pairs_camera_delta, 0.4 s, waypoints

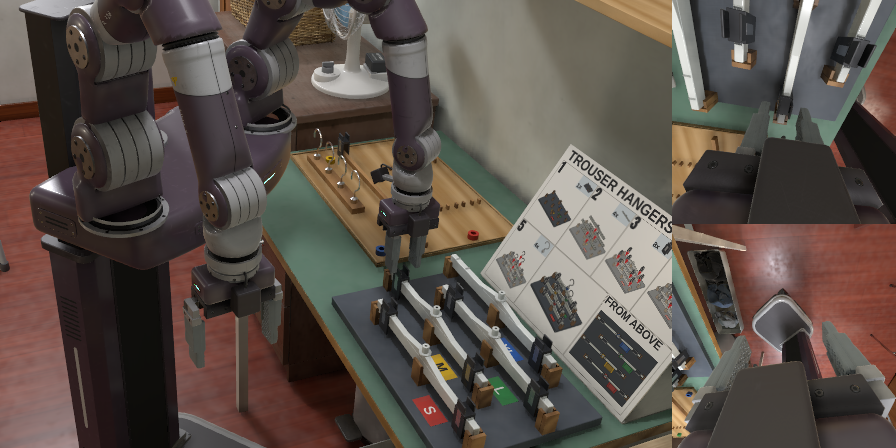R -134 156 1090, -6 84 54, -86 23 -46, 94. L 119 65 1466, -6 85 53, -92 17 -36, 36. Base. Camera 931, 6 -84 -53

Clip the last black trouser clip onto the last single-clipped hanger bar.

R: position x=+0 y=+0 z=+0 | L: position x=-8 y=-76 z=+29 rotation rx=+0.1 ry=+0.0 rz=+0.0 | base forward=+0 left=+0 turn_left=+0.0
